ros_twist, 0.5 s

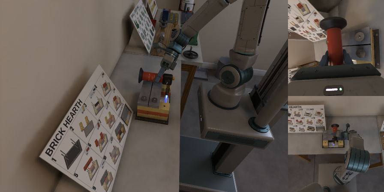R 418 64 157, 34 61 -72, 1 -76 -65, 41. Base. Camera 397 753 683, 8 -73 -68, -98 -17 6

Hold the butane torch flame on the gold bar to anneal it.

twist: {linear: {x: 0.000, y: 0.000, z: 0.000}, angular: {x: 0.00, y: 0.00, z: 0.00}}
gripper: {position: 0.031}
cmd_vel: {linear: {x: 0.000, y: 0.000}, angular: {z: 0.000}}
